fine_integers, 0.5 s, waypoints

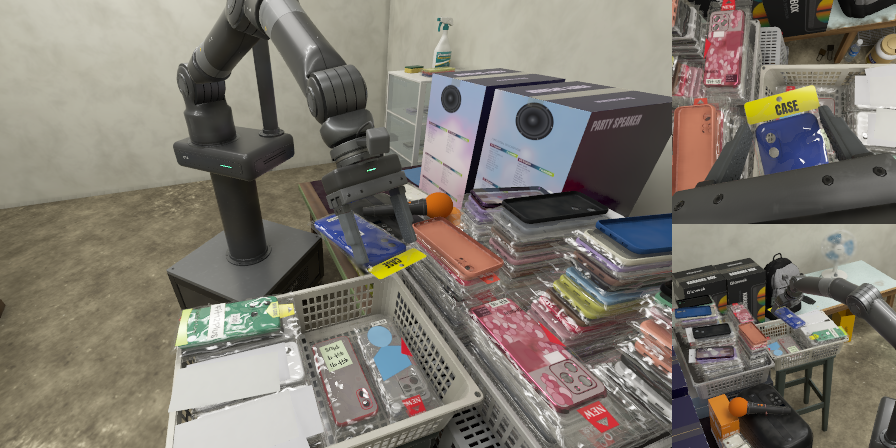R 468 776 435, 28 48 -83, 87 -49 1, 79. Camera 840 898 715, -74 -40 -53, -46 89 -3
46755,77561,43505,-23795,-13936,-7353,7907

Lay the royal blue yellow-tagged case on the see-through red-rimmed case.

55509,77802,30675,-25680,-11031,-8102,7329
